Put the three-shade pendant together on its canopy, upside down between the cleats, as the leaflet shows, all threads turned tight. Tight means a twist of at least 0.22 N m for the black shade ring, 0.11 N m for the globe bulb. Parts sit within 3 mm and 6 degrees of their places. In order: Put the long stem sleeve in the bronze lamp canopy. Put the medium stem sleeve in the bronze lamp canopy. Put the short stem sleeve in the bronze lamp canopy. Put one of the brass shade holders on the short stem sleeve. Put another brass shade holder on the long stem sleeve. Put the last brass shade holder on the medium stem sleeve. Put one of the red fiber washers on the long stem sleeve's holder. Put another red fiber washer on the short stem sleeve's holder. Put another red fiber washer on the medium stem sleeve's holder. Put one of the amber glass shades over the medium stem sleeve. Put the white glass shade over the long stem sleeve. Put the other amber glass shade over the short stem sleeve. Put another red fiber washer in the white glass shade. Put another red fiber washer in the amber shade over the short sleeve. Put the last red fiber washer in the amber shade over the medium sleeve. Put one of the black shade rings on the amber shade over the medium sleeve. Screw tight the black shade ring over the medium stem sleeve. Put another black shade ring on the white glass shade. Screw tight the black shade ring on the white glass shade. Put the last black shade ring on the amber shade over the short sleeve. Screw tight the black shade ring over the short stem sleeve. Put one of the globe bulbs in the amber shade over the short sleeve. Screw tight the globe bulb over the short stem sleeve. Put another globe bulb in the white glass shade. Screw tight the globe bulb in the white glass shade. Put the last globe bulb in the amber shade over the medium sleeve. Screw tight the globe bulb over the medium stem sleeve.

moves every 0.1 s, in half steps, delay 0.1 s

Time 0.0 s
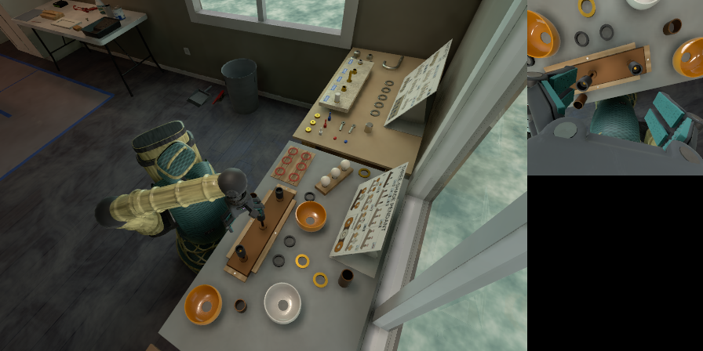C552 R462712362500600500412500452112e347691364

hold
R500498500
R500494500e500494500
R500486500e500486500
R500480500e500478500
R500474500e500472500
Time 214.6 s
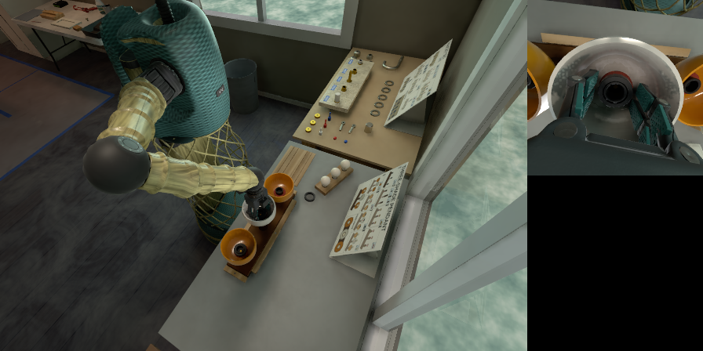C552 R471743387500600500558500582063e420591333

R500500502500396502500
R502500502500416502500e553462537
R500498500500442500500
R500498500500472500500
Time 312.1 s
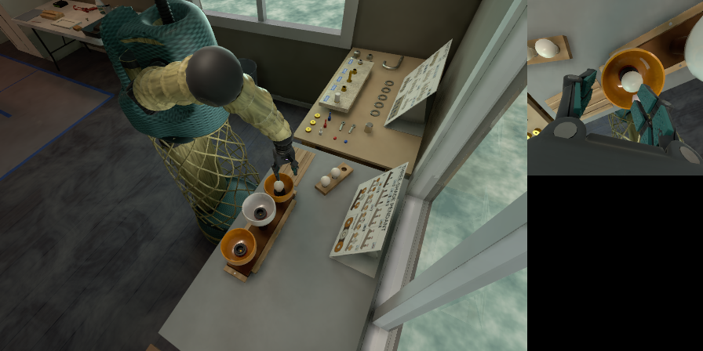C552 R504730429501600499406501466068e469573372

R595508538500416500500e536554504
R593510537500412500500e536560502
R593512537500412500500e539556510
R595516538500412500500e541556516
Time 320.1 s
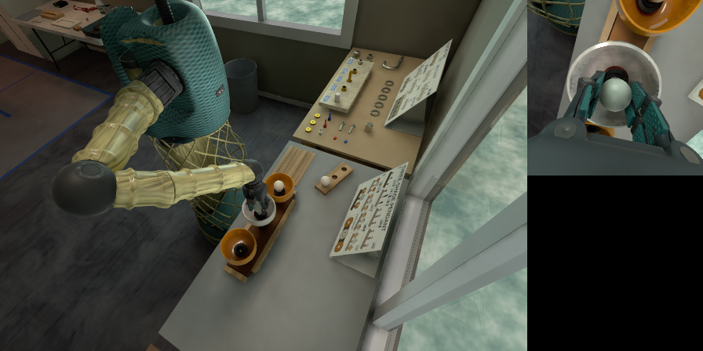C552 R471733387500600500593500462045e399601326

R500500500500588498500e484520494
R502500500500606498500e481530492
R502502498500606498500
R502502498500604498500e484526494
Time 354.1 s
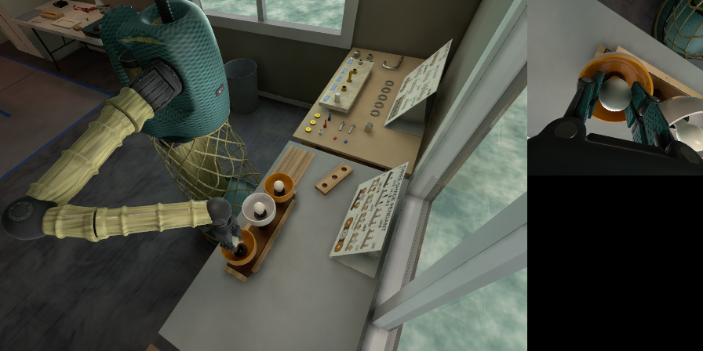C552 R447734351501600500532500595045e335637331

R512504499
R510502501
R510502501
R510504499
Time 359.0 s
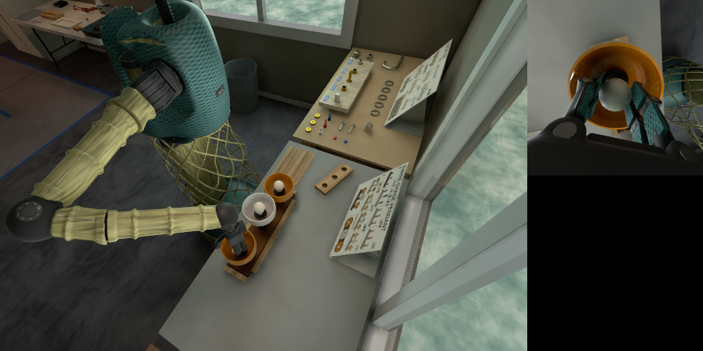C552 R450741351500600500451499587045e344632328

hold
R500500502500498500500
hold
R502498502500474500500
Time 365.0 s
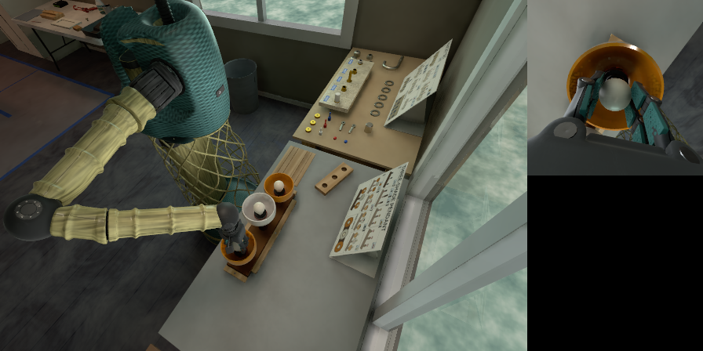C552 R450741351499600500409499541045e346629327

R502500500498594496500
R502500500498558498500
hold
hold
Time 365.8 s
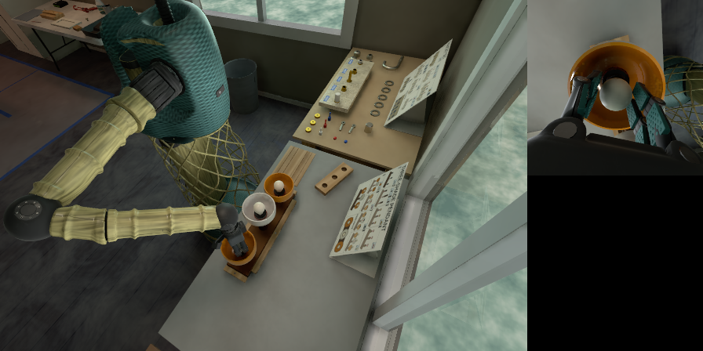C552 R451741351501600500451500587058e345630327

hold
R500498502498472500500
R500498502498430500500
R500500502498404502500
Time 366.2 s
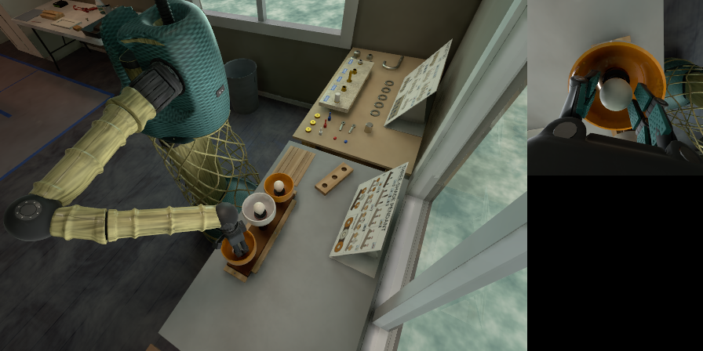C552 R451741351501600499444501583058e345630327

R500500502498396502500
R500498500498394502500
R500498500500394502500
R500498502500394502500
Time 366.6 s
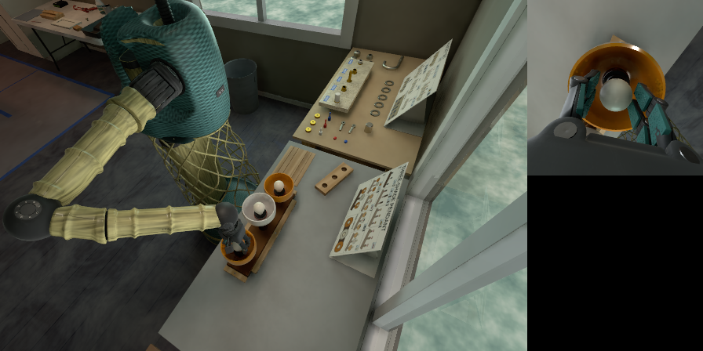C552 R450741351501600499403501523058e345629327

R502498502498396502500
R500500502498396502500
R500500500498394502500e500502500
R500498500498394502500
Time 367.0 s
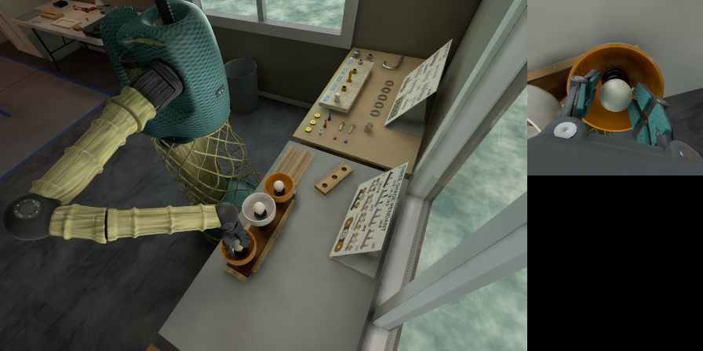C552 R450741351501600499415500447058e346628327

R500498502498396502500
R502498502500394502500
R500500502500394502500
R500500500498396502500
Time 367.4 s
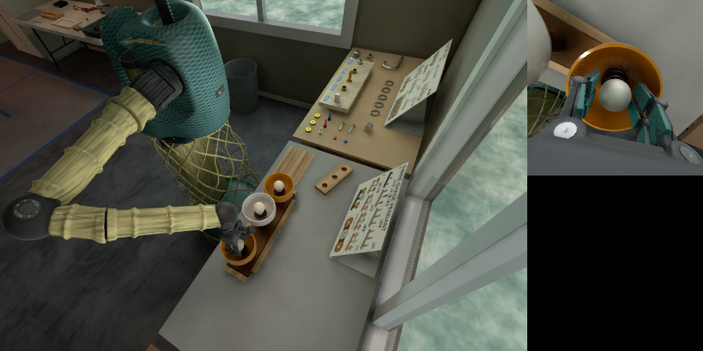C552 R450741351501600499478499402058e346628327

R500500500498396502500e500496498
R500498502498396502500
R500500502500394502500
R502498502500394502500
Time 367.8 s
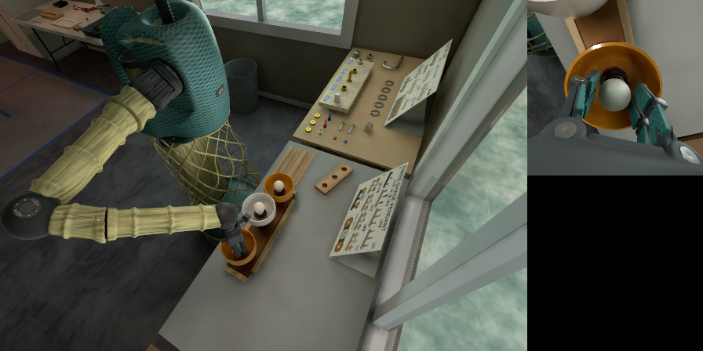C552 R450741351501600499553499415058e347627327

R500498502498394502500
R500498500498394502500e500498500
R500500500498396502500
R500500500500394502500
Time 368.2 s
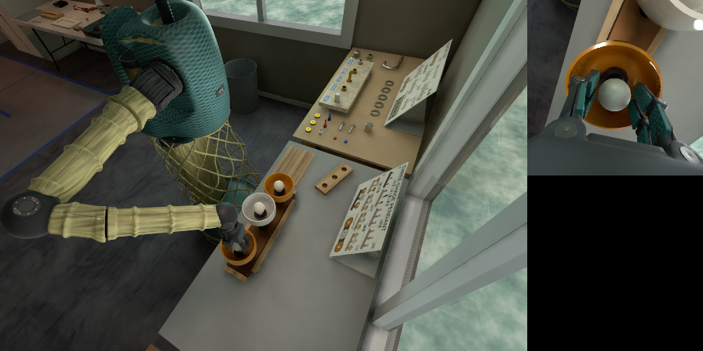C552 R450741351501600499597499478058e348625327

R502498502500406502500
R500498502500426500500
R500498502498452500500e500498500
R500500502498478500500
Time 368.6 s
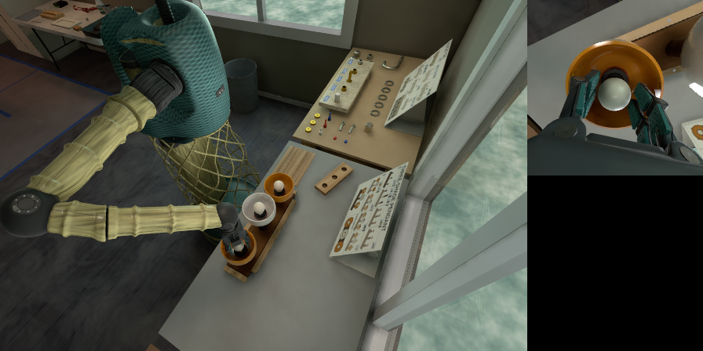C552 R451741351501600499590500544058e349623327

R500500502500496500483
hold
hold
R500498500500500500500
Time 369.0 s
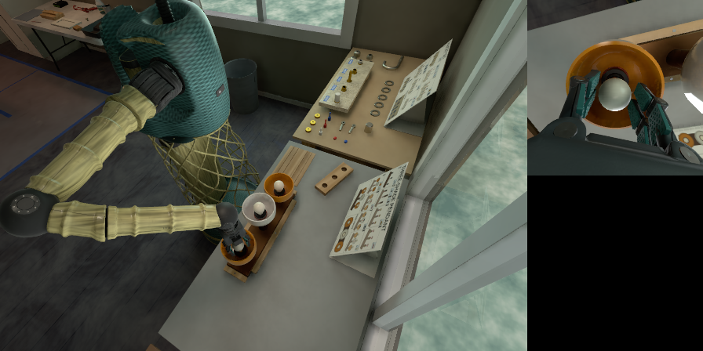C552 R450741351501600499585500552058e349623326

hold
hold
R500500502
hold
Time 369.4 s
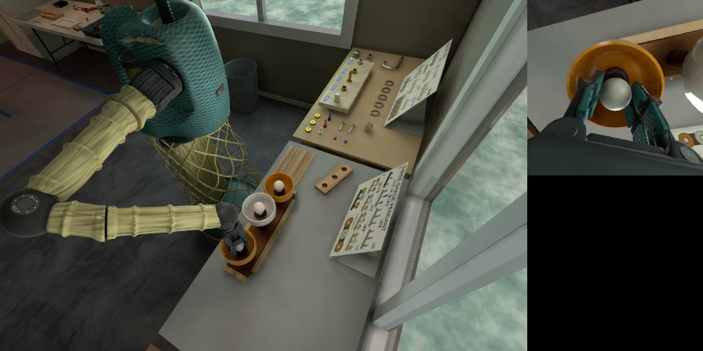C552 R450741351501600499585500552045e349623327

R500500502500524500494
R500500502500564500500e500506500
R502500502502594498500
R502500502502604498500
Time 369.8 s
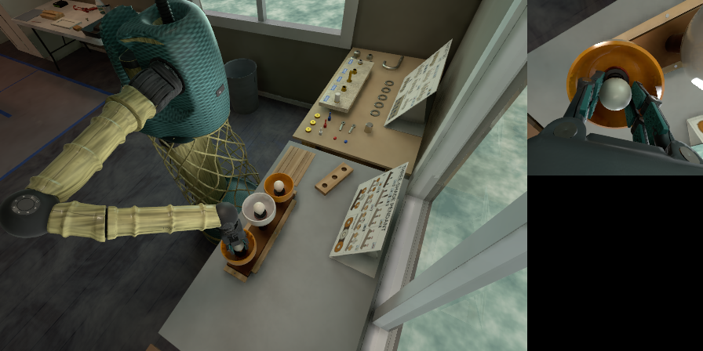C552 R450741351500600499597500524045e349623327

R502500502500606498500e492516501
R502500502500604496500
R502500502500604496500
R502500502500606496500
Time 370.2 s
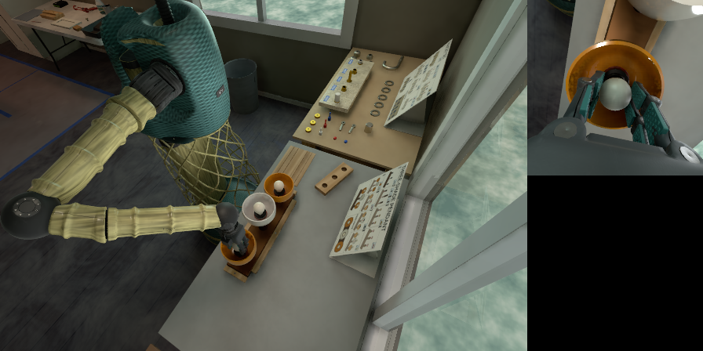C552 R450741351500600499586500448045e347626327

R504500502500606496500
R504500502500606496500
R504500502500606496500
R504500500500604498500
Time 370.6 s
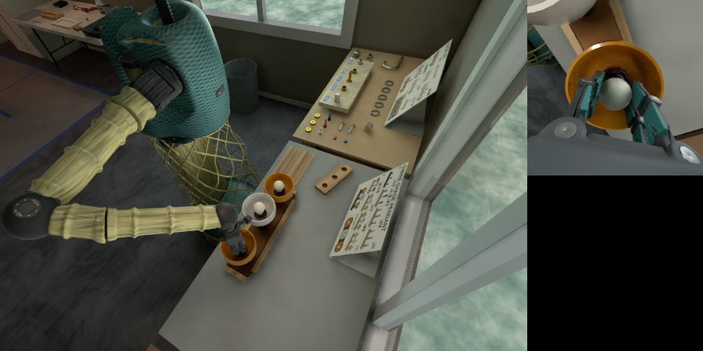C552 R450742351500600499523499403045e347627327

R504500500500604498500
R504500500500604498500
R504500500500606496500
R504500500500606496500
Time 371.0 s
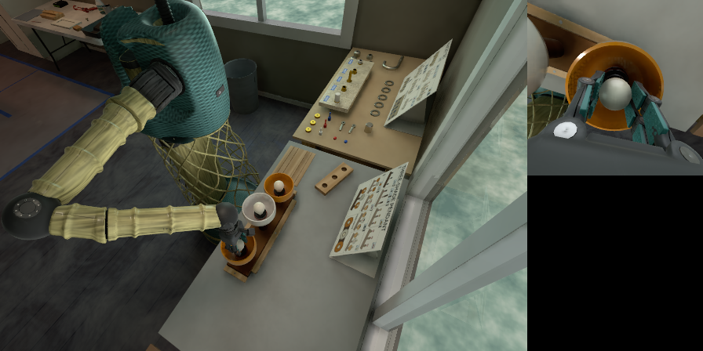C552 R450742351500600499448499415045e347628327

R504500500500604496500
R504500500502606496500
R504500498502606496500
R502500498503606494500
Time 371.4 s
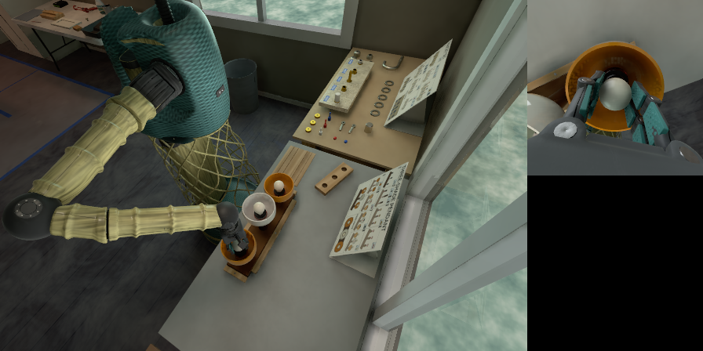C552 R450742351499600499403499476045e347627327

R502500498501606494500
R502500498500604496500e488518501
R502500500500606496500
R502500500498606496500
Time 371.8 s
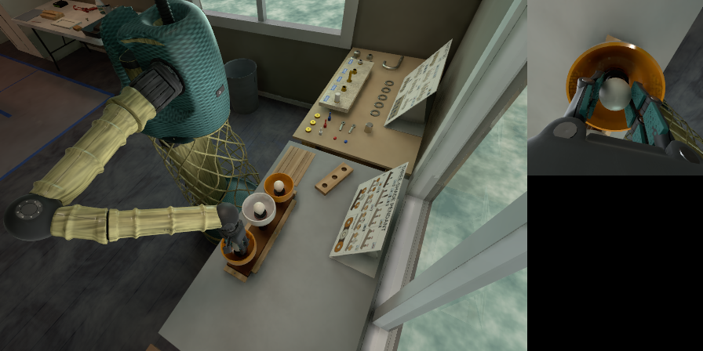C552 R450742351499600500414500552045e347629327

R502500500498588496500
R502500500498548498500
R500500500498516498500
hold
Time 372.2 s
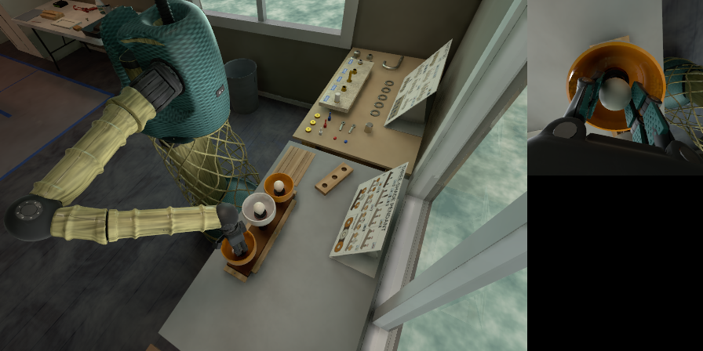C552 R450742351500600500451500587045e346630327

hold
R500500500498498500513
hold
hold
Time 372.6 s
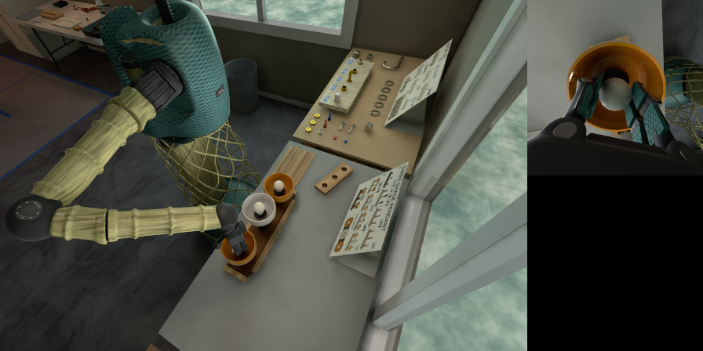C552 R450742351500600500451500587051e346630327

hold
R500498502498484500500
R502498502498446500500
R502500502500412502500
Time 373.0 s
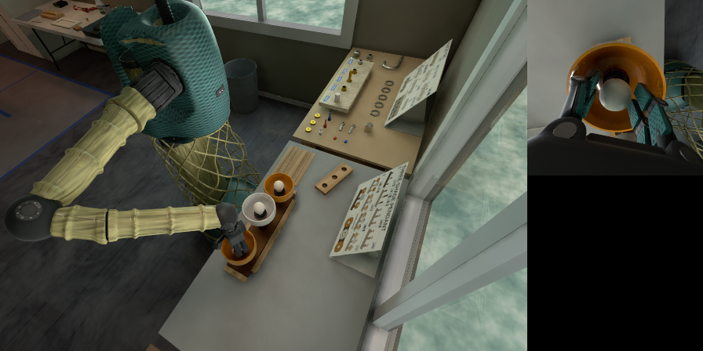C552 R450742351501600499442501582058e345630327

R500500500500398502500
R500498500498398502500
R500498502498398502500
R500498502500398502500
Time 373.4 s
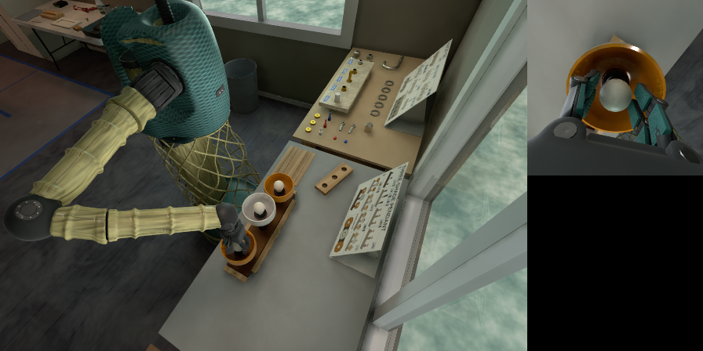C552 R450742351501600499402501521058e346629327

R502500502500398502500
R502500500498398502500
R500498500498398502500
R500498502500398502500
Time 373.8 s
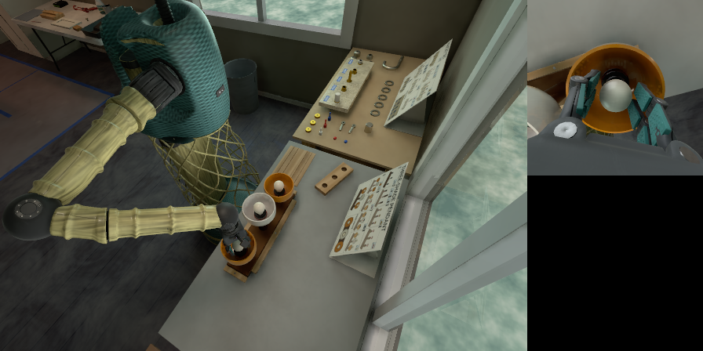C552 R451742351500600499415500448058e347628327

R500500502500396502500e498502500
R500500502500398502500
R500500502500398502500
R502498500498396502500
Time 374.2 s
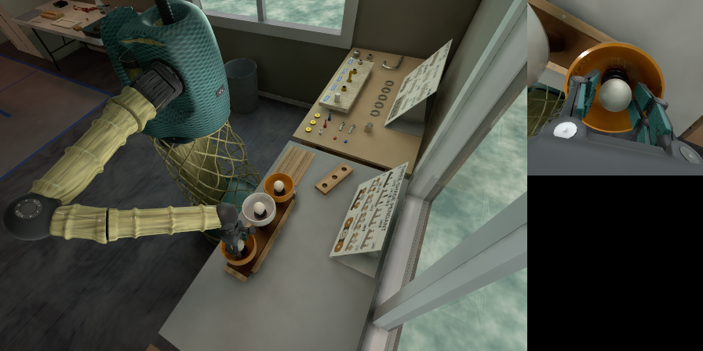C552 R450742351500600499475499403058e347628327

R500500502498396502500
R500498502500398502500
R500498502500398502500
R500498500500398502500e498500500
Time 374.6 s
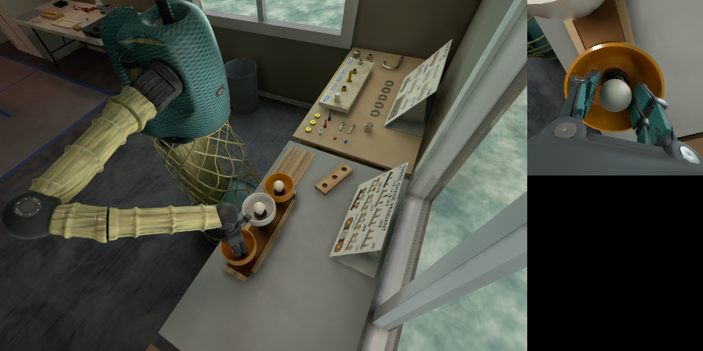C552 R450742351500600499550499413058e348626327

R500500500498398502500
R500500502498398502500
R502498502500398502500
R502498502500396502500
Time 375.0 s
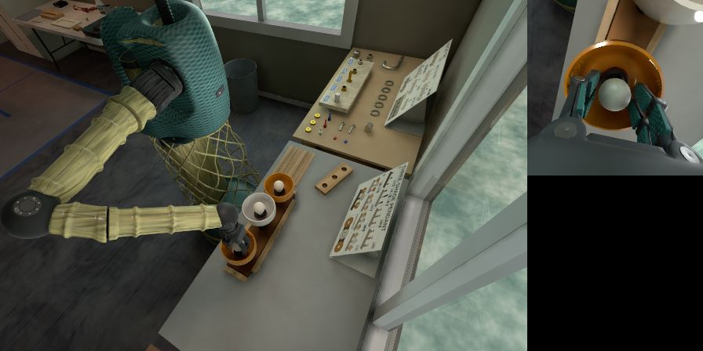C552 R450742351500600499596500471058e349624326

R500498500500396500500e504490500
R500498500500402500500e504492500
R498500502500418502500
R500500500498440502500e508490499
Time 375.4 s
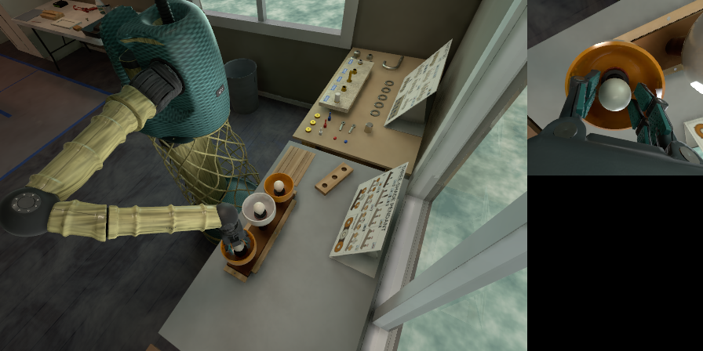C552 R450742351501600499590500544058e351621326

R502498502498468500500
R500498502500490500483
hold
hold
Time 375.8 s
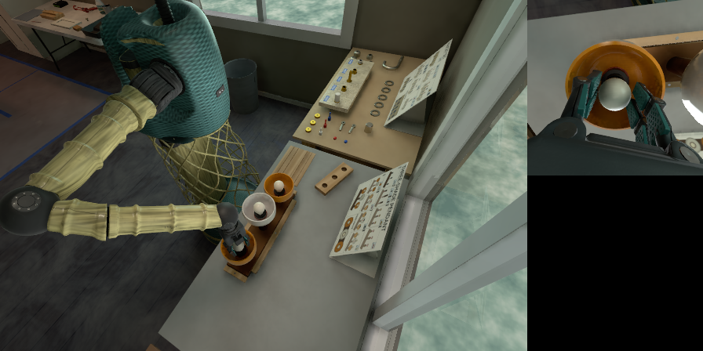C552 R450742351500600499579500561046e352620326

hold
R502500502500510500500
R502500502500548498494
R502502502500586498500e490518501
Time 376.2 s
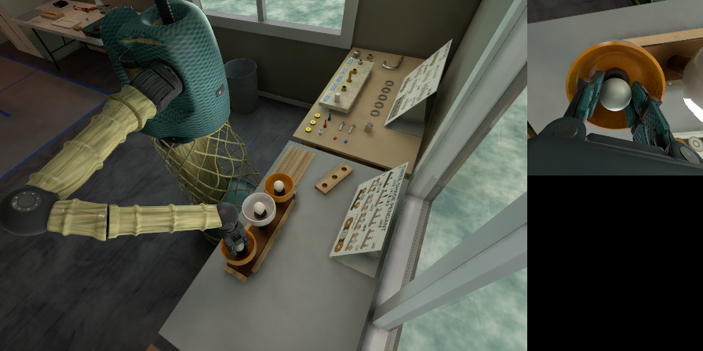C552 R450742351500600499583500555045e352620326

R502502502500604498500
R502502502502608496500
R502502502502608496500
R502502502500608496500e482520502
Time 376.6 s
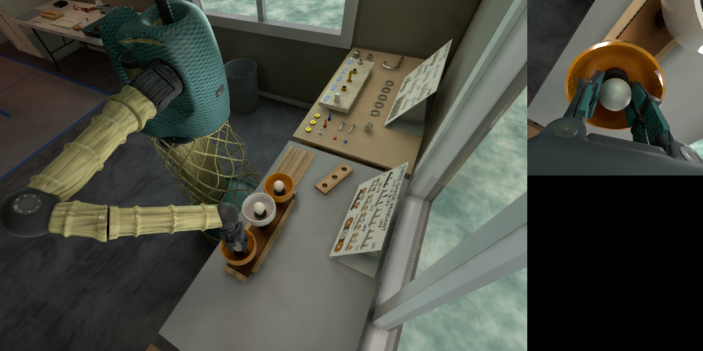C552 R450742351499600499599500483045e351622326

R502502502500608496500
R502502502500606496500
R502502502498606496500
R502502502498608496500
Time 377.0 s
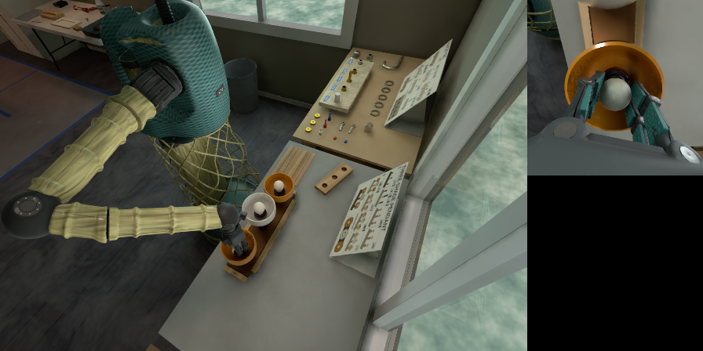C552 R450742351499600500558500418045e349625326

R502500500498606496500e488516503
R502500500498604496500
R502500500500604498500
R502500500500604498500
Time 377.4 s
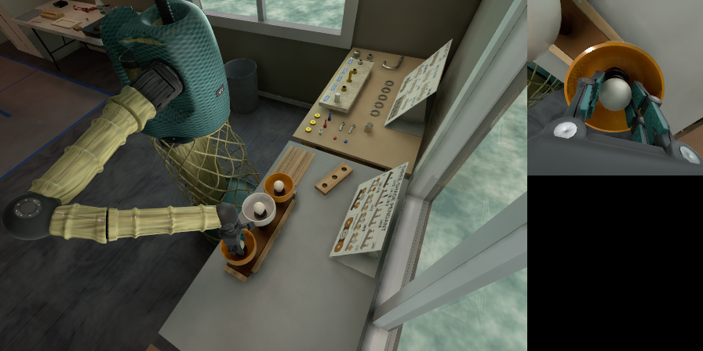C552 R450742351500600499483499401045e347627327

R502500500500602498500
R502500500500602498500
R502500500500602498500
R502500500500602496500e492512503
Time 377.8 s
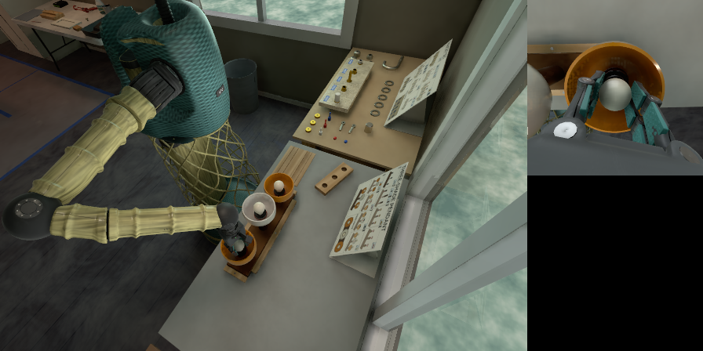C552 R450742351500600499420499440045e348627327

R502500500500600496500
R502500500500600496500
R502500500500594496500
R502500500500586496500
